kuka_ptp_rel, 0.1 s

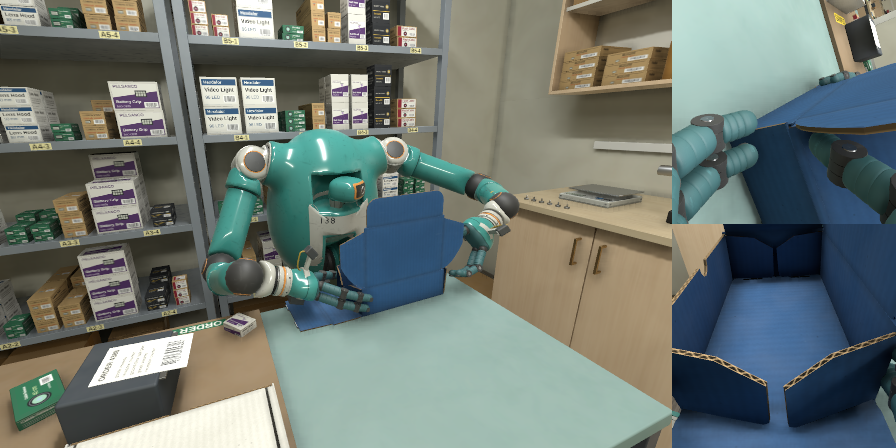R joints 31 27 -1 95 -83 87 -154, 442 -98 37, -2 94 -33, 100 3 1, 126, tips 0 -79 144, 12 67 149, -12 67 149. L joints 40 65 -32 104 -61 46 -85, 485 142 72, 24 -87 -43, -36 -49 80, 31, tips 0 24 145, 12 -24 146, -12 -24 146. Torso joints 477. Base. Camera 1036 -342 392, -90 33 -30, 35 94 -3

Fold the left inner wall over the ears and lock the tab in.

R: PTP_REL {A1 0.05, A2 0.00, A3 0.00, A4 -0.02, A5 -0.01, A6 0.00, A7 0.01}
R: GRIP(113.9)
L: PTP_REL {A1 2.93, A2 2.32, A3 -4.23, A4 3.54, A5 -7.88, A6 -4.10, A7 7.44}
L: GRIP(35.1)
